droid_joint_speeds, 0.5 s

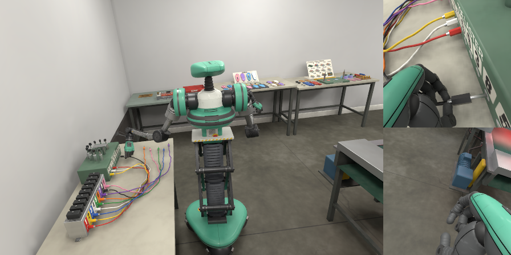R joints 3 15 15 131 -15 -114 79, 376 -406 1034, 32 9 -94, -6 -99 -12, 7, tips 18 31 106, 18 63 108, 6 43 74, -10 40 66, -22 39 60. L joints -1 27 55 70 -16 -105 141, 95 705 839, 1 32 -95, 95 28 11, 0, tips 17 -36 106, 19 -52 109, 7 -45 62, -10 -43 55, -22 -42 50. Torso joints 372. Base. Camera -1492 62 1766, 91 5 -40, 1 -100 -9

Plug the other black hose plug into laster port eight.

[0.00, 0.00, 0.00, 0.00, 0.00, 0.00, 0.00, 0.92, 0.000, 0.000, 0.000, 0.000, 0.000, 0.000, 0.000, 0.000, 0.000, 0.000, 0.000, 0.000, 0.000, 0.000, 0.000, 0.03, 0.03, -0.01, -0.04, 0.00, 0.00, -0.01, 1.00, 0.000, 0.000, 0.000, 0.000, 0.000, 0.000, 0.000, 0.000, 0.000, 0.000, 0.000, 0.000, 0.000, 0.000, 0.000, 0.000, 0.000, 0.000, 0.000]
